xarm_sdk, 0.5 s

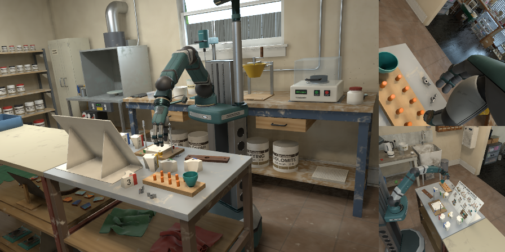R 635 438 997, 1 -2 -100, 79 61 0, 44, tips 15 18 124, 23 78 126, 6 77 125. Base. Camera 1182 1421 1346, -55 -79 -26, -81 59 -8
arm.set_servo_cartesian([635.2, 437.7, 997.4, -180.0, 1.1, 127.6])
arm.set_gripper_position(389)
arm.move_thumb(15.3, 18.1, 124.3)
arm.move_index(23.4, 77.5, 125.5)
arm.move_middle(6.2, 76.6, 125.0)
base.move(0.0, 0.0, 0.0)

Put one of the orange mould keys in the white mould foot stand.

arm.set_servo_cartesian([637.3, 485.8, 958.8, -179.8, 1.1, 130.7])
arm.set_gripper_position(275)
arm.move_thumb(15.4, 24.8, 124.5)
arm.move_index(23.4, 70.0, 125.1)
arm.move_middle(6.2, 70.1, 125.6)
